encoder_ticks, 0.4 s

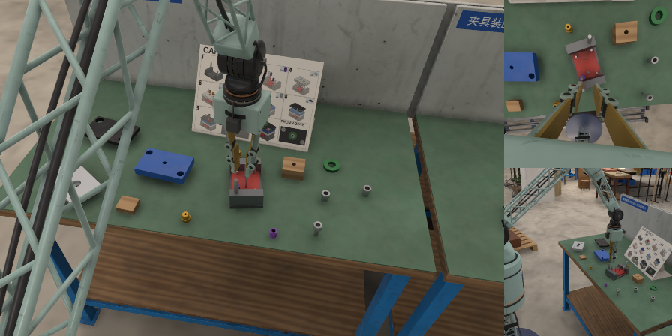R joints 10 43 106 0 30 4, 780 -136 157, 2 0 -100, -24 -97 0, 29. Torso joints 253. Base. Camera 10 -265 943, 69 9 -71, 15 -99 2
2165,2537,3256,2048,2386,2090,29,253,0,0,2048

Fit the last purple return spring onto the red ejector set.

2234,2540,3329,2061,2318,2010,40,253,0,0,2048
